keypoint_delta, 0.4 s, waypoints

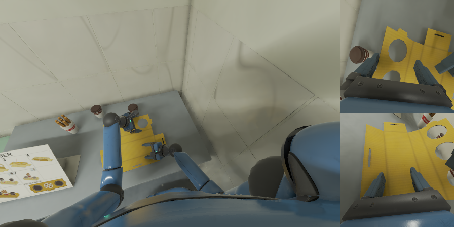R -157 802 294, -83 53 18, -22 -61 76, 67. L -214 700 436, 31 84 45, 35 34 -88, 94. Base. Camera 1693, 0 80 59, 100 0 0

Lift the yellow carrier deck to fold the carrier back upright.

R498509499503506499500499505 L498478443526483533530456522 B500500500
